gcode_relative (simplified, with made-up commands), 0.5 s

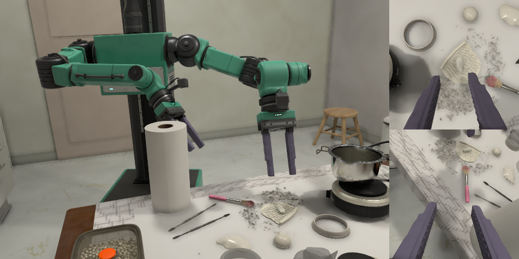R 419 250 597, 38 60 -71, 92 -35 19, 49. L 523 462 570, 40 8 -91, 18 -98 0, 39. Camera 1204 352 879, -95 -12 -29, -11 99 -5

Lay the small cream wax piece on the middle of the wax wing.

M2
